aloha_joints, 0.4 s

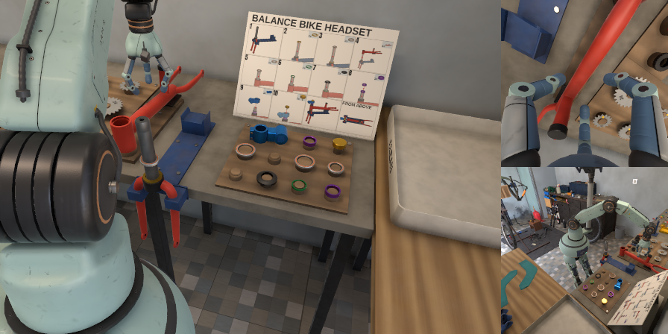R joints -29 47 70 -3 60 -68, 522 296 109, -5 -2 -100, -15 99 -1, 65, tips 0 -41 147, 35 21 146, -35 21 146. Torso joints 285. Base. Camera -195 -296 598, 70 28 -66, 40 -92 4
[-0.500, 0.819, 1.215, -0.058, 1.053, -1.195, 0.46, 0.000, -0.041, 0.147, 0.035, 0.021, 0.146, -0.035, 0.021, 0.146, 0.285, 0.000, 0.000, 0.000]

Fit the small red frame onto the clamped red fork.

[-0.499, 0.853, 1.199, -0.058, 1.025, -1.195, 0.46, 0.000, -0.041, 0.146, 0.035, 0.021, 0.146, -0.035, 0.021, 0.146, 0.285, 0.000, 0.000, 0.000]
